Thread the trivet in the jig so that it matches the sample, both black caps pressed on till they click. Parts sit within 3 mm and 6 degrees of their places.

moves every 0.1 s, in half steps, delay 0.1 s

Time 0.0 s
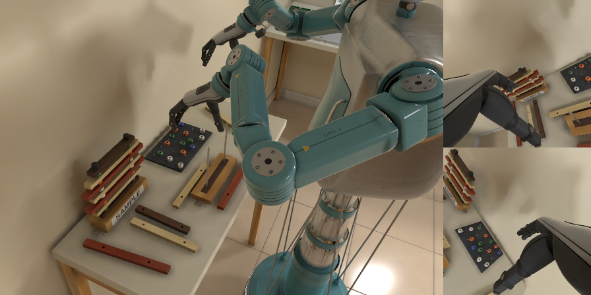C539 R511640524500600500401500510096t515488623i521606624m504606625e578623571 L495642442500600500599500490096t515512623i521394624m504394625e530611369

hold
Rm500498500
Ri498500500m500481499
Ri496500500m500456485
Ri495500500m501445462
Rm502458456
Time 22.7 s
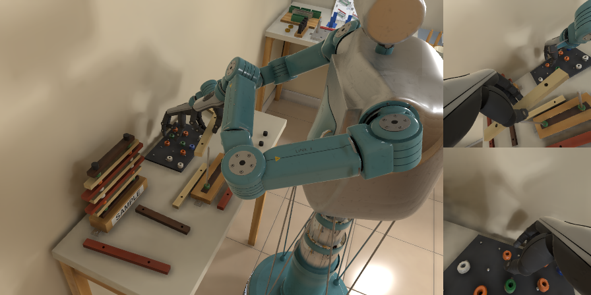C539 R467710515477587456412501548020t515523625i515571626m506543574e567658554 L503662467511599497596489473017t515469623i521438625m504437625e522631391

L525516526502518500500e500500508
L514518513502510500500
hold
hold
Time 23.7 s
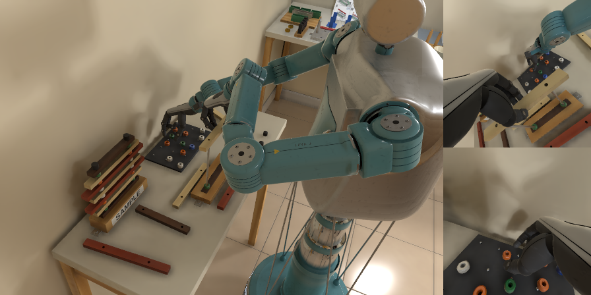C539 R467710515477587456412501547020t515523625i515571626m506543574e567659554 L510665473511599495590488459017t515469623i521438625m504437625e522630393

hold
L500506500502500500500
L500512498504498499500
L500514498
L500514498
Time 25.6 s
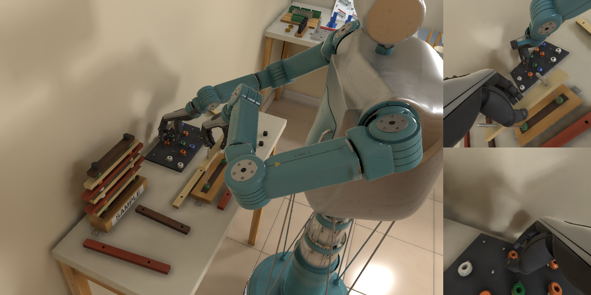C539 R464715512476586456412500547013t516528625i516567626m506543574e564660550 L510685473512599497591488459017t515469623i521438625m504437625e525640391

R500504500t500504499i500495499 L500580500e516530498
Rt500511497i501489497m500500498 L500576500t502483495i499514495m500507497e516530500
R500502500t500513496i501488496m500500497 L500570502t502487496i500511496m500505498e517530502
Rt500513496i502488496m500500497 L500550502t501496499i500504499m500502499e513522503
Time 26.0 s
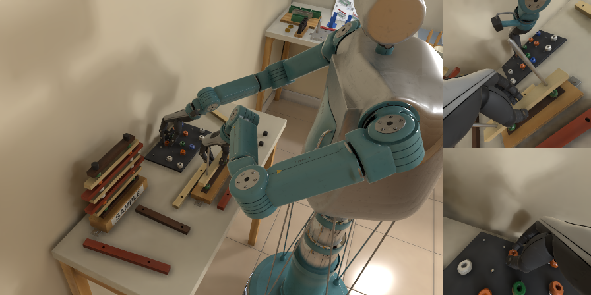C539 R465715512476586456412500547006t516532624i516561625m506544573e564660549 L510702473512599497591488459017t515469623i521438625m504437625e529647390

Rt501516495i503486495m500500497 L500530500t500501500i500499500m500499500e508512500
Rt500514496i502488496m500500497 L500514500i500498500m500498500
Rt500508498i501493498m500500497 Lt500501500i500498500m500498500
Rt500506498i500494498m500500497 L500500500t500502500i500498500m500497500
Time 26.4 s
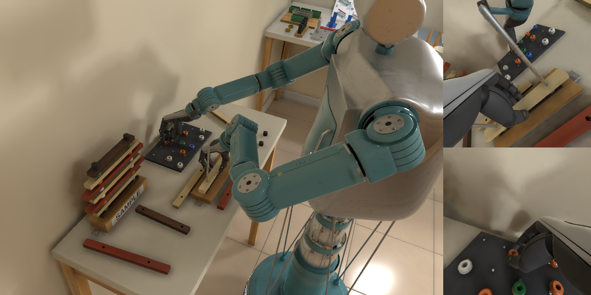C539 R465715512476586456412500547005t516533624i516560625m507544569e564660549 L510708473511599497591488459021t515471624i521436625m504435625e531650391

Rm500500497 L500496500500500498500t500506500i500493500m500494500
Ri501494499m500500497 L500484500i500494500
R500498500t500506499 L500468500
R500486500t500507498i501493498m500501498 L503444495
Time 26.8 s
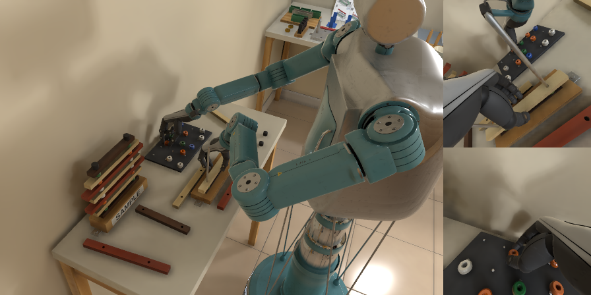C539 R465715512476587456412500547005t516532624i516561625m507544566e564660549 L510706473512599497591487459032t515476624i521430625m504430625e531649391

R501470498t500506499 L508424490500500502500t500501501
R506456490t500505499i500495498 L520412480503500503500e482464478
R515448480m500500501 L529408470501502504500
R529440461i500496499 L537412458501502506500
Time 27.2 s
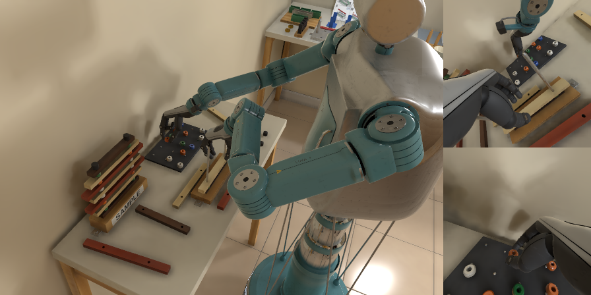C539 R465709511476587456412500547006t515532624i516561625m507545564e565659551 L512690470510599498591490459034t515478625i521429625m504429625e528644388

R541438444m500499502 L538422447502502508500
R549438434i501495499 L534444440502502508500
R552438431t501506498i501493498m499500500 L522466434502502508500
R551438433t501507498m500501499e496502493 L502500429502502508500
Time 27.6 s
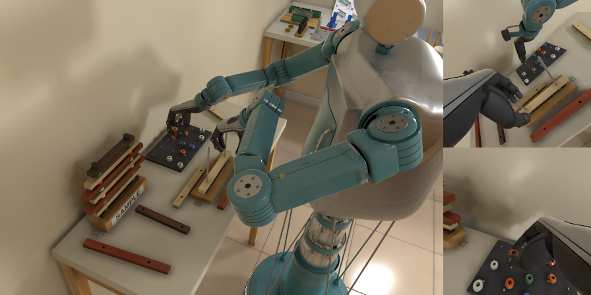C539 R474696499476586456412499547006t515532624i515561625m507544566e567660552 L519675459505600500590496458034t515478625i521429625m504429625e527639378

R550436436i501492498m500501498e489498488 L483528426502502510500
R550436436t501509498i502491497e483500482 L469550427502500510500
R551436435t501511497i502489496m500500498e479502474 L463562429502500508500
R549436434i502489497e473500466 L463568429502500508500
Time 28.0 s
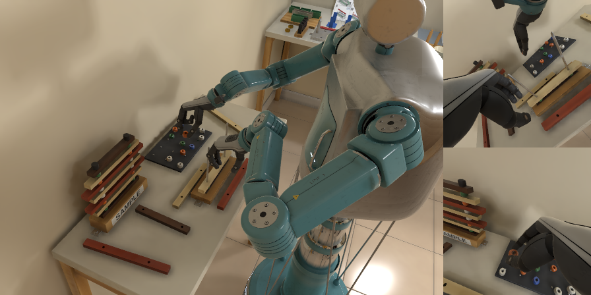C539 R485682485476586456412499547006t516532624i516561625m507545564e565660550 L515682444498600502590503457033t515478625i521429625m504429625e533639361

R549436432i501490497e469498459 L465566427502500510500
R550442429e466500449 L469564427504500509500
R549448427t501509498i501492498e466500439 L472558431504500507500
R547462426e468500434 L480544445501500506500
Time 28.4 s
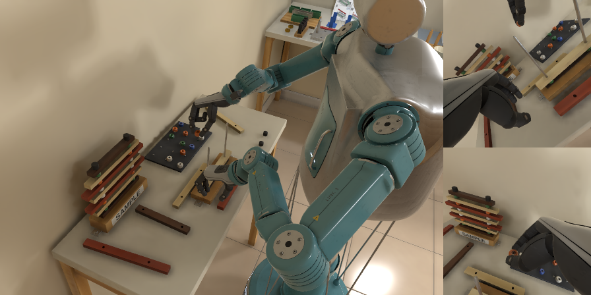C539 R495670471476586456412499547005t516532624i516561625m507545563e559661542 L508695429492600504590509457033t515478625i521429625m504429625e544640346

R542474429t501505499i501495499e475500434 L487528464501500504500
R530492447t500503499i500496499m500500502e486504452 L494514483
R517504469m500499503e497504474 L497502497500500502500
R507508488m500499503
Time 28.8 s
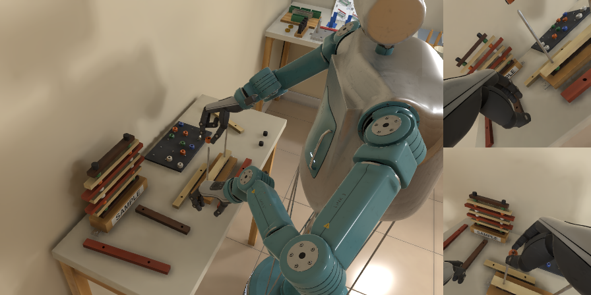C539 R503665458476586456412499547006t516532625i516561626m507545564e554661529 L505701422490599505589512457033t515478625i521429625m504429625e550639340

Ri500497499m500500503
Rt501503499m500500503
hold
Rt501504499i501495498 L500500500
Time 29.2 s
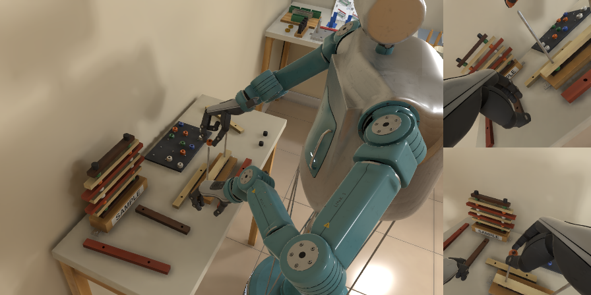C539 R503666457476587456412500547006t516532624i515562626m507544568e554661528 L505700423489599505589512457033t515478625i521429625m504429625e550639340

R498502500
R496508499500502500500
R496514499t500507499i501493499m500500499
R498518499t500509498i501492498m500500497
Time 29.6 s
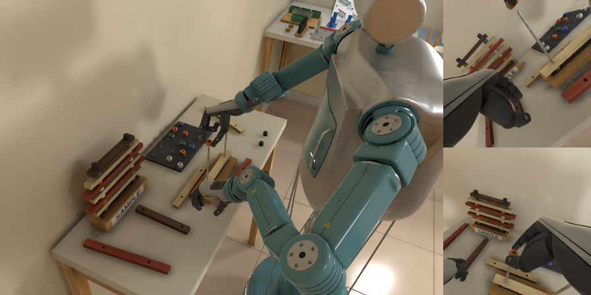C539 R503667457476587456412500547006t516532624i516561625m507544569e554662528 L505700423489599505589512457033t515478625i521429625m504429625e550639340

R500526500
R500536500t501507498i501493498m500500497
R500554500t501505499i501495499m500501498
R500574500t500504499i500496499m500501500e529520515
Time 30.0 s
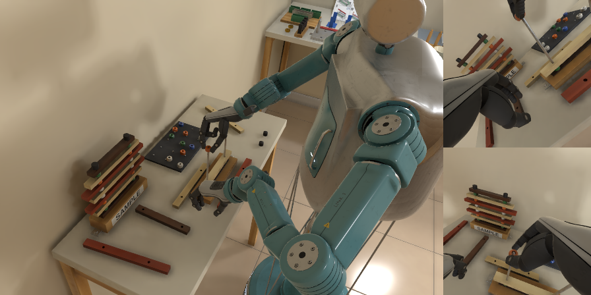C539 R503673457476587456412500548005t516532625i516561625m507544565e557664529 L505700423489599505589512457033t515478625i521429625m504429625e550639340

R500588500m500500502e531522517
R500592500e533522514
R500590500m500499502e531522509
R502584500t501504499i501496499e528518505
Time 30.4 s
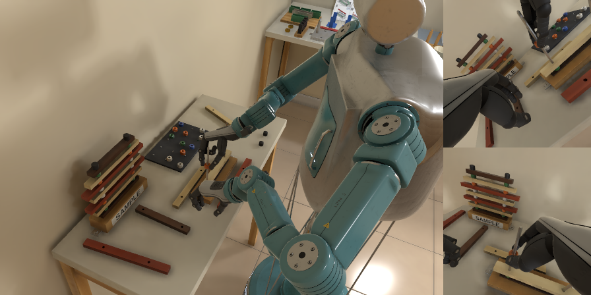C539 R502694457476587456412500548006t516532625i515561626m507544567e565669532 L505700423489599505589512457033t515478625i521429625m504429625e550639340

R502568500t500502500i500498500
R500548502t500501500i500499500m500501499
R498526500t500499500i500501500
R500510500t500498500i500502500
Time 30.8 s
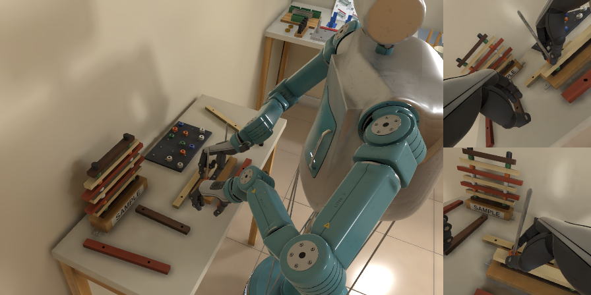C539 R503704457476587456412500547007t516531625i515562626m507544567e568671532 L505700423489599505589512457033t515478625i521429625m504429625e550639340

Rt500498500i500502500
Rt500497500i499503500
R504494507t500493500i500507500m500499503
R508486516m500499505
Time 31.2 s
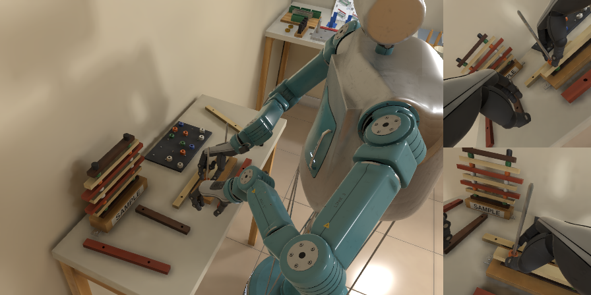C539 R503705457476586456412500547011t515528625i515565626m507544566e569672532 L505700423489599505589512457033t515478625i521429625m504429625e550639340

R511472526m499499505
R507456529500498500500m499500505
R496442532500492500500m500500502e485474539
R478430535500486498500m500500502e472462544
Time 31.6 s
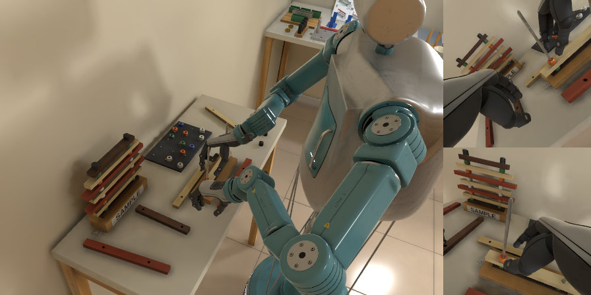C539 R505698462476586456411500547019t515523625i515570626m506543572e569671537 L505700423489599505589512457033t515478625i521429625m504429625e550639340

R463438551500482498500e478454557
R458464571500480500500e494452574
R458492587500478500500
R461514599500476500500
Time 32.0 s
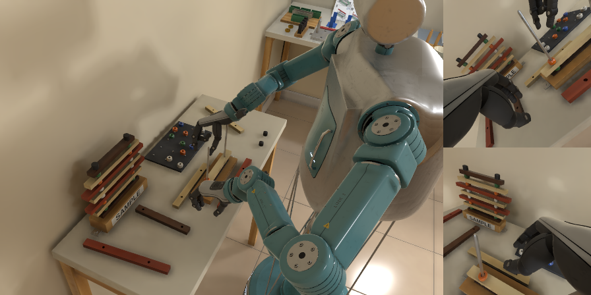C539 R498688475483587453406500534019t515523625i515570626m506543573e566662549 L505700423489599505589512457033t515478625i521429625m504429625e550639340

R464524602500476500500
R466532602500476500500
R470538601500476500500
R470542601500476500500
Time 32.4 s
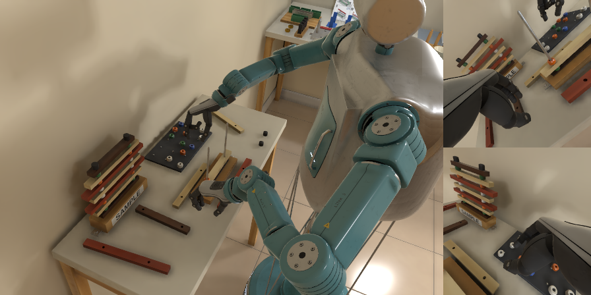C539 R491693496492587451402500517019t515523625i515570626m506543573e572652564 L505700423489599505589512457033t515478625i521429625m504429625e550639340

R472542598498474500500
R471540596498474500500
R473540594500476500500
R472540592502476500500
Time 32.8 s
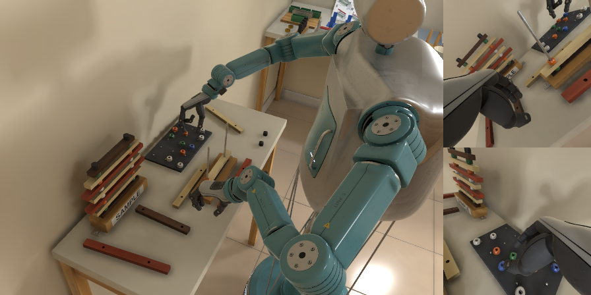C539 R485702516501586450400500499019t515523625i515570626m506543573e573644571 L505700423489599505589512457033t515478625i521429625m504429625e550639340

R477536580500478502500
R484528558499482502500
R491518535500488500500
R496508516
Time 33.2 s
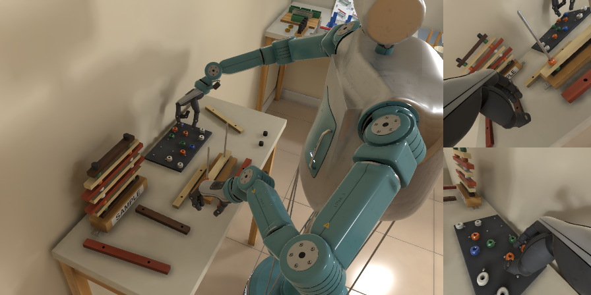C539 R481709531507586450401500486019t515523625i515570626m506543573e570645568 L505700423489599505589512457033t515478625i521429625m504429625e550639340

hold
hold
R498504490
R495510481500500502500
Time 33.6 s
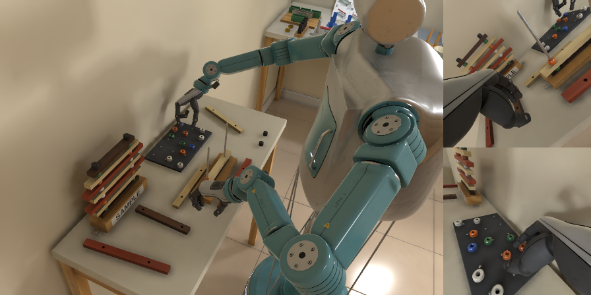C539 R481709532508586450401500484019t515523625i515570626m506543573e568646567 L505700423489599505589512457033t515478625i521429625m504429625e550639340

R495520479
R496528485t500505499i500495499
R498528492t500507499i500493499
R499520496
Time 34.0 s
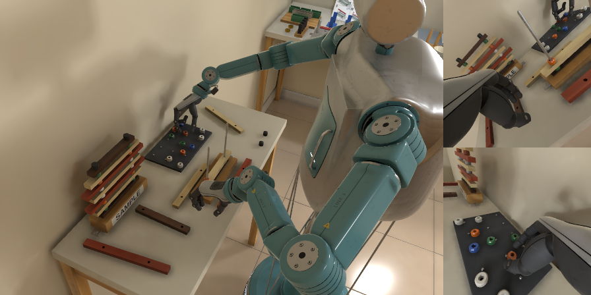C539 R480714529508587451401500484016t515525624i515568625m506543573e567648564 L505700423489599505589512457033t515478625i521429625m504429625e550639340

R500510500t500504500i500496500
Rt500503500i500496500
Rt499503500
Rt499500500i499500500
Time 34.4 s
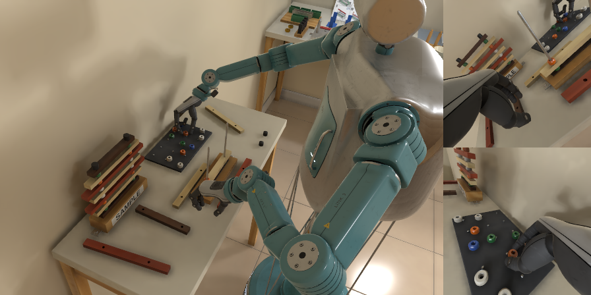C539 R480715529507587450401500484009t516529624i516562625m506543574e567650563 L505700423489599505589512457033t515478625i521429625m504429625e550639340

Rt500508498i501493498m500500499
Rt501516495i503486495m500500497
Rt501522493i503480493
R498500499t500517495i502485495m500500497
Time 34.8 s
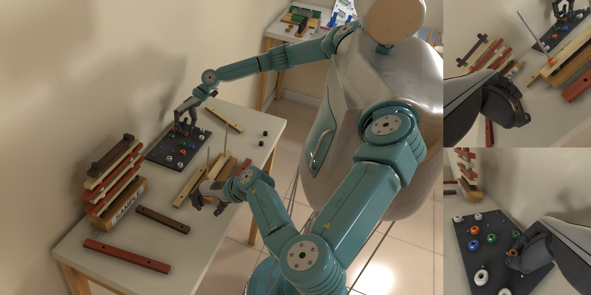C539 R480716529508587451401500484005t516531624i516560625m506543572e567650563 L505700423489599505589512457033t515478625i521429625m504429625e550639340

R498486499t501518494i503484494m500500497
R500472498t501516495i503485495m500500497
R508454492t500509497i501492497m500500497e510470530
R518444483t500506498i499494498m500500497
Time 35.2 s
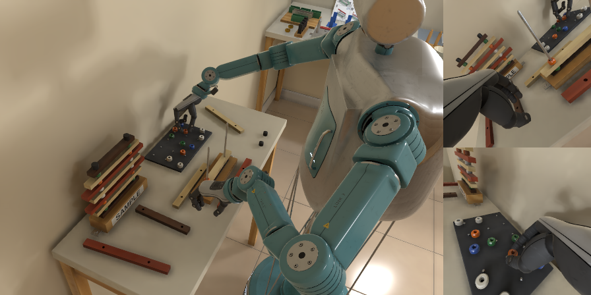C539 R480712528507587451401500484005t516532624i517560625m506543568e567649564 L505700423489599505589512457033t515478625i521429625m504429625e550639340

R537438468i500495498m500500497
R550436452t501508498i501492498m500500497
R558434446t501511497i502489497m500501498
R560434445t501514496i502487495m500501498
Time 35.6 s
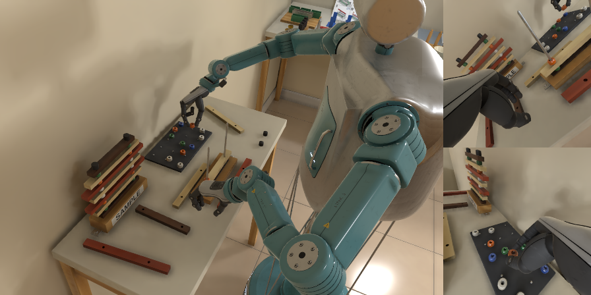C539 R488699521507587451401499484006t516531624i516560625m506543565e572640573 L505700423489599505589512457033t515478625i521429625m504429625e550639340

R560432445t501516495i502485494
R559430448i503484494m500501499
R559430448t502518494i503484494
R557430448t502519494i503483494
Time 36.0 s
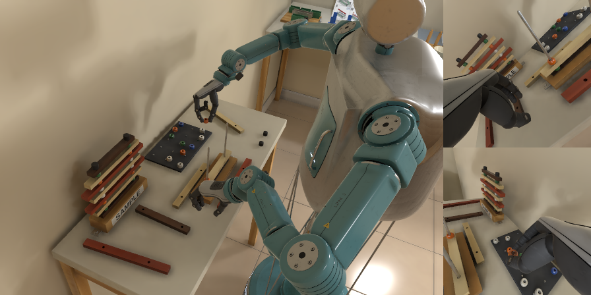C539 R500684510507587451401499484006t516532624i516559625m507545563e579633579 L505700423489599505589512457033t515478625i521429625m504429625e550639340

R553432443i503483493
R552436439t502518494
R547444434t502516495i502484494
R539456436
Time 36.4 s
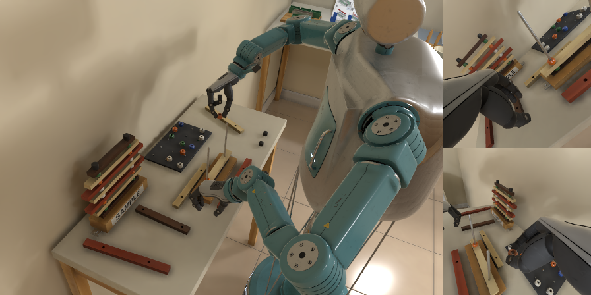C539 R512671497507587451401499485005t516532624i518560625m507545563e580630581 L505700423489599505589512457033t515478625i521429625m504429625e550639340

R527476452t502515495i501486494
R515494469t501514495i502486495
R507502486t501512496i502489496
Rt500507498i501493498
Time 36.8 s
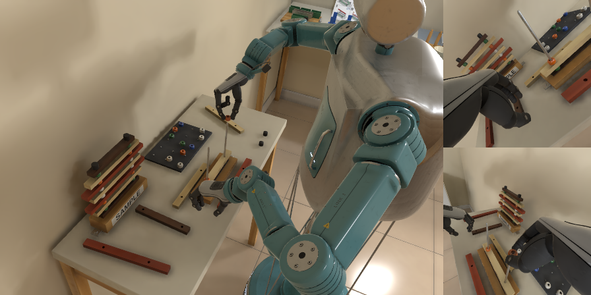C539 R516666488507587451401499484006t517532624i516560625m507545563e576632578 L505700423489599505589512457033t515478625i521429625m504429625e550639340

Rt500506498i500494498
Rt500507498
Ri501493498
R500504500t500508498 L504502507
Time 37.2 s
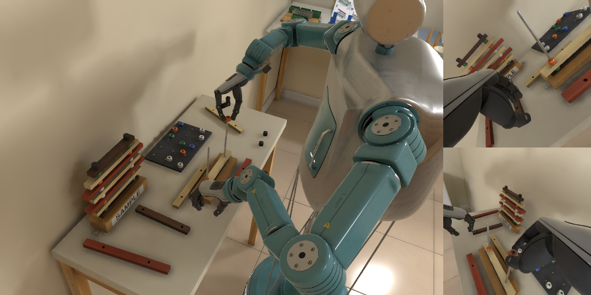C539 R517666488507587451401500484006t516531624i516560625m507545563e576632578 L505700423489599505589512457033t515478625i521429625m504429625e550639340

R500512500i501492498e500498500 L511504520
R498520500 L523508542
R498522500 L536512567500498500500e474538550
R500534500 L544514584
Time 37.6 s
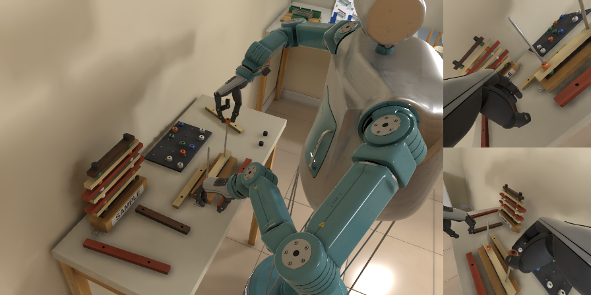C539 R516669488507587451401500484006t516532624i516560625m507545563e576632578 L508702429489599505590512457033t515478625i521429625m504429625e549642343

R500550502 L548514591500498500500
R500566500 L551516592
R500576500 L551516594500498500500e484554591
R500582500 L549516593e489548594
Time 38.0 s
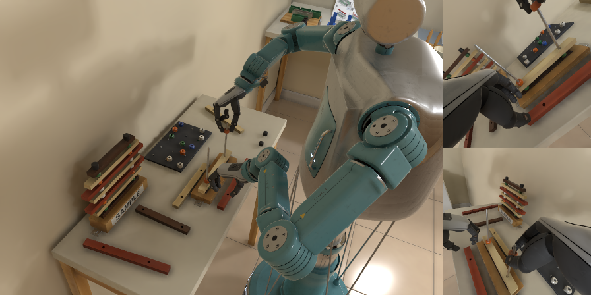C539 R516680488508587451401500484006t516532624i516560625m507545563e578636577 L519705447489599505590512458033t515478625i521429625m504429625e544653358

R500584502t500507499i501493498 L546514589e497542594
R502582500 L538512577500498500500e502534580
R500574500502500500500 L529510555
R500560500t500503499i500497499 L516506531
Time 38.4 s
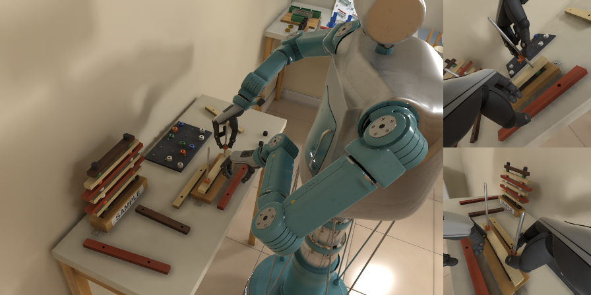C539 R516698488508587451401500484006t516531624i516560625m507545563e580644575 L528708465489599505591512460033t515478625i521429625m504429625e543662378

R500540500500500500500t500500499i500499500
R500522500t500499500i500501500
Rt500498500i500502500
Rt500498500i500502500
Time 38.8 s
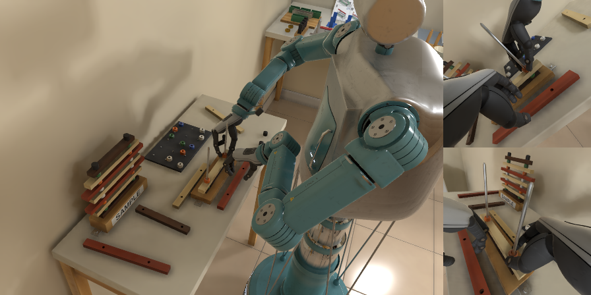C539 R516705488508587451401500484009t516530624i516562625m507545563e580648572 L529708467489599505591512460033t515478625i521429625m504429625e544664382

Rt500497500i500503500
R498494507t500495500i500507500m500498503
R496486517m500499504
R498482533498500500500m500499509
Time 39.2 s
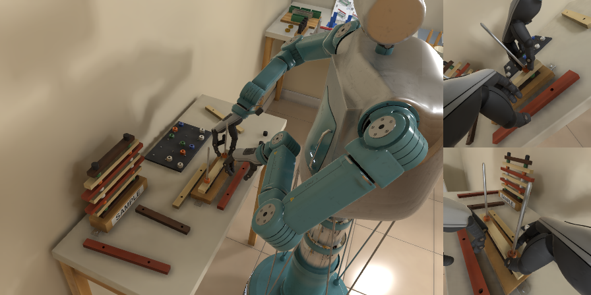C539 R516704489508587451401500484015t516526624i516567625m507544564e580647573 L529708467489599505591512460033t515478625i521429625m504429625e544664382

R502482547496498499500t499498500m500499507
R508486556493496498500m500500506
R515494560489494497500
R520500561487494497500i500501500e516438531
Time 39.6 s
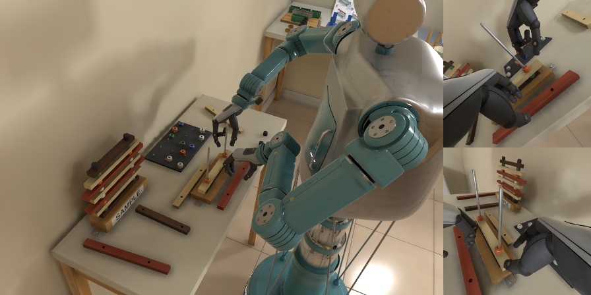C539 R517701499510585448402500482018t515524624i516570625m507543573e584640578 L529708467489599505591512460033t515478625i521429625m504429625e544664382

R518502561487494497500m500500501e513442526
R514500556489496497500e519462518
R513500550489498497500e528486511
R514500546491496496500e535502508
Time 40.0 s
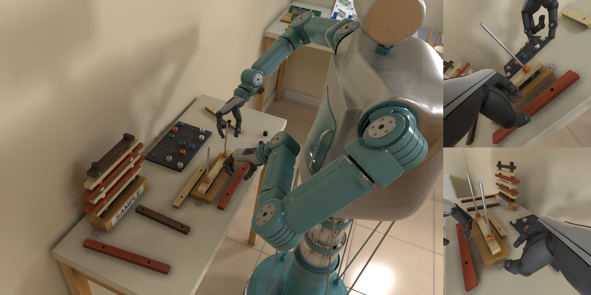C539 R521701511513580441402500479019t515523624i516571625m507543574e588629583 L529708467489599505591512460033t515478625i521429625m504429625e544664382

R513500544491494498500e536510505
R512498540491494498500e534512504
R511498534491496498500e525508502
R507500521
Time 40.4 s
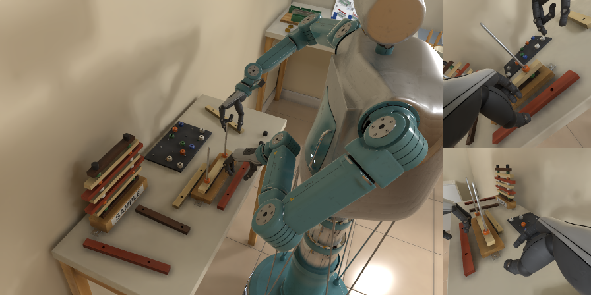C539 R524701520516576437403501476019t515523624i516571625m507543574e595631585 L529708467489599505591512460033t515478625i521429625m504429625e544664382

hold
hold
R500500498
hold
L499504502
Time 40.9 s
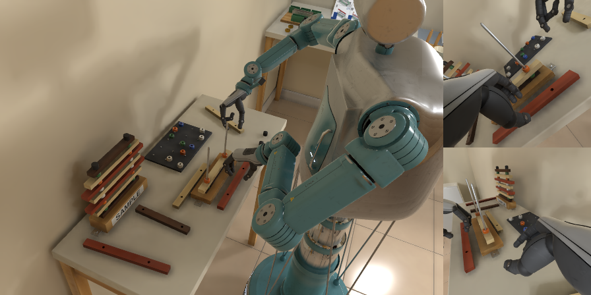C539 R524701522517575436403500475019t515523624i516571625m507543574e597631585 L529708467489599505591512460033t515478625i521429625m504429625e544664382

L493514506
L491526506
L493534504
L494534501t500494500i500505500m500505501
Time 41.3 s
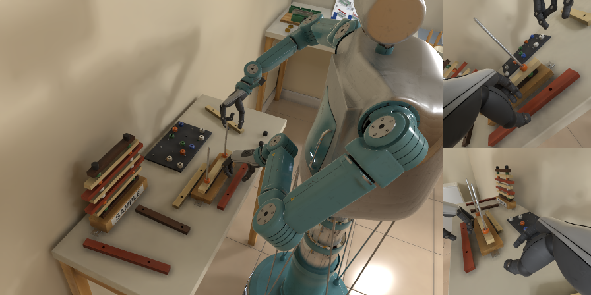C539 R525701522517575436403500475019t515523624i516571625m507543574e597631585 L527713468489599505591512460033t515478625i521429625m504429625e545665383

L498526500m500509501
L500516500502502500500t500494500i500505500m500505500
Lt500494500i500505500m501505500
L500502500500500500500t500499500i500501500m501501500
